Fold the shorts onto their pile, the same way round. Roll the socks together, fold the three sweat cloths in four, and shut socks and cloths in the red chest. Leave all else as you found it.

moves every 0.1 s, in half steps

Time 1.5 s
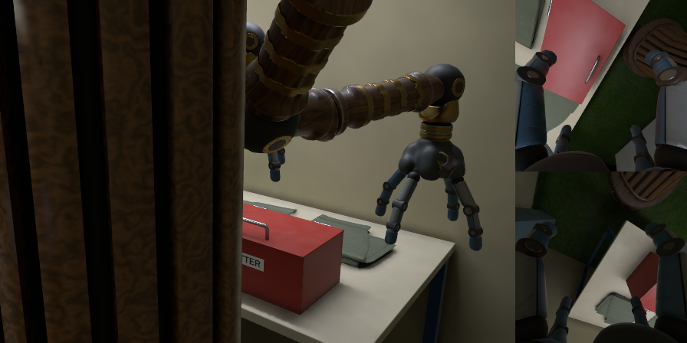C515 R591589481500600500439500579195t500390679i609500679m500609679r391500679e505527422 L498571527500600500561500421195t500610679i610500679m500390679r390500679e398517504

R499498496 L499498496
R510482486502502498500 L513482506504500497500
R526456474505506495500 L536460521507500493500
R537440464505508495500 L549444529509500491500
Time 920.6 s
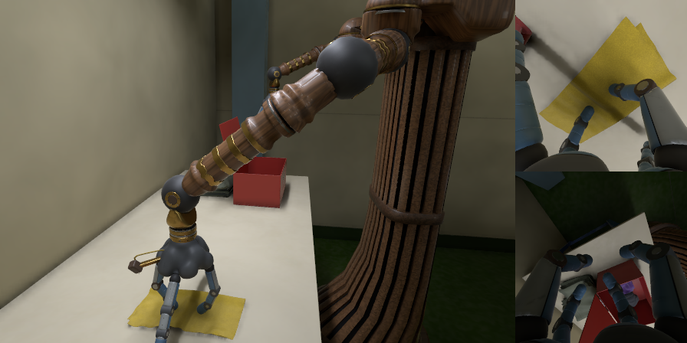C516 R520561709500600500517500402032t500465679i558500679m500517679r443500679e615448727 L458631411500600500401500515045t500532679i646500657m500467679r354500658e540495402

Lt500495500m500505500
Lt500495500m500505500
Lt500495500m500505500
Lt500495500m500505500
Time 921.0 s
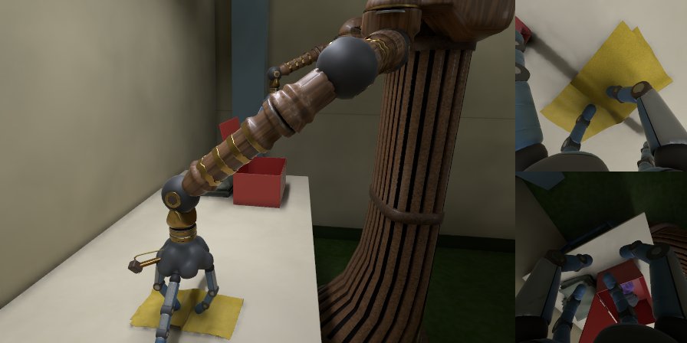C516 R520561709500600500517500401032t500465679i558500679m500517679r443500679e615448727 L458631411500600500401500515033t500526679i646500657m500473679r354500658e540495402

Lt500496500m500505500
Lt500496500m500505500
Lt500496500m500505500
Lt500496500m500504500
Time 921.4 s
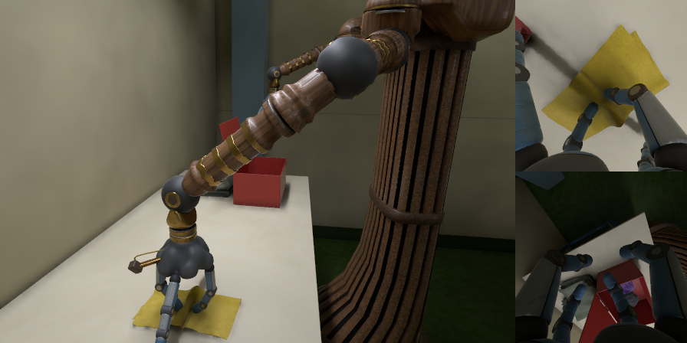C516 R520561709500600500517500402032t500465679i558500679m500517679r443500679e615448727 L459631411500600500401500515022t500520678i646500657m500479678r354500658e540495402

Lt500496500m500504500
Lt500496501m500504501
Lt500497501m500504501
Lt500496501m500504501
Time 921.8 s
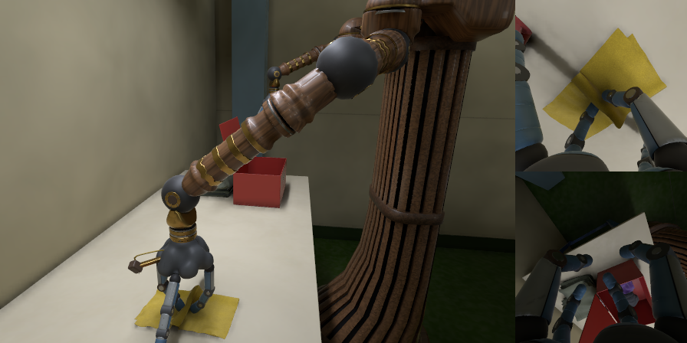C516 R520561709500600500517500402032t500465679i558500679m500517679r443500679e615448727 L459631411500600500401500515011t500515679i646500657m500484679r354500658e540495402

Lt500495500m500505500
Lt500495500m500505500
Lt500495500m500505500
Lt500496500m500505500
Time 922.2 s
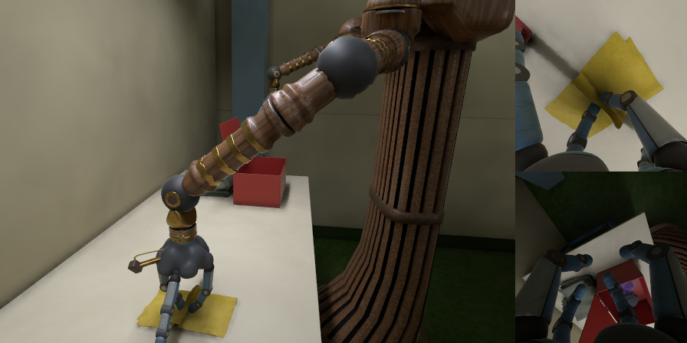C516 R520561709500600500517500402032t500465679i558500679m500517679r443500679e615448727 L459630411500600500401500515002t500510679i646500657m500488680r354500658e540495402

Lt500498499m500501499
Lt500490494i497500503m500514492r502500501
Lt500482489i494500505m500525484r505500505
Lt500477485i492500506m500533477r508500507
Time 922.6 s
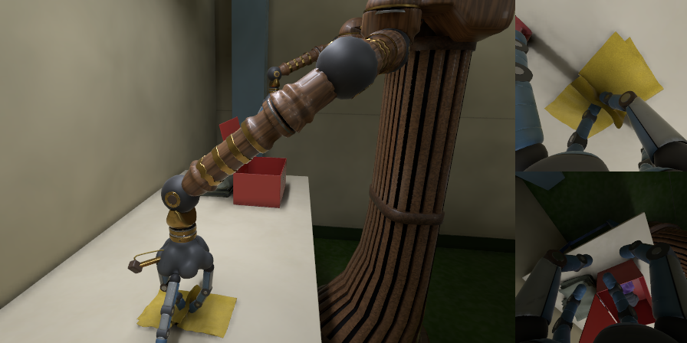C516 R520561709500600500517500402032t500465679i558500679m500517679r443500679e614448727 L458630411500600500401500515001t500509679i642500661m499489679r357500660e540495402

Li492500506r508500506
R503498499 Li492500506r508500506
Li492500505r508500506
Li492500505r508500505
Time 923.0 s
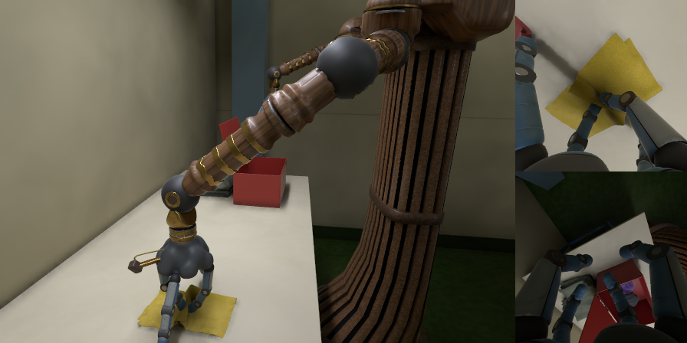C516 R520561709500600500517500401032t500465679i558500679m500517679r443500679e615448727 L458631411500600500401500515000t500509679i632500668m499490679r366500668e540495402

Li492500505r508500505
Li493500504r508500505
Li493500504r508500505
Li493500504r508500504
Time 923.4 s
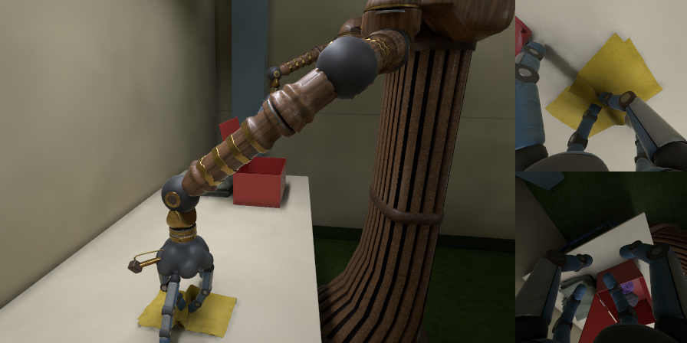C516 R520561709500600500517500402032t500465679i558500679m500517679r443500679e615448727 L458631411500600500401500515000t500509679i624500672m499490679r376500674e540495402

Li494500503r504500502
Li494500503r502500501
Li494500503r503500501
hold
